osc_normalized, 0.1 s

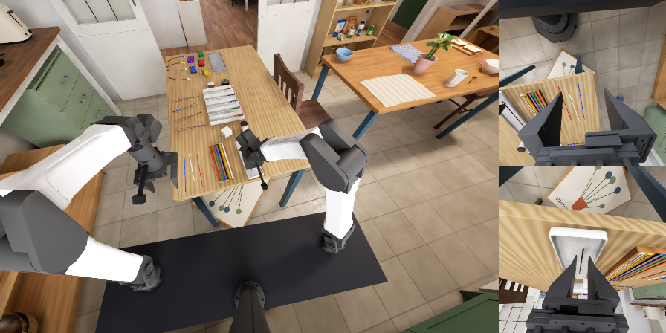R 432 -88 25, 54 9 -84, -15 99 1, 20. L 312 236 161, 2 2 -100, -3 100 2, 75. Camera 22 -12 692, 52 -9 -85, -17 -99 0

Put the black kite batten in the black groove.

[0.001, 0.001, -0.004, 0.002, -0.004, 0.002, 0.46, 0.000, 0.000, 0.000, 0.000, 0.000, 0.000, -1.00]
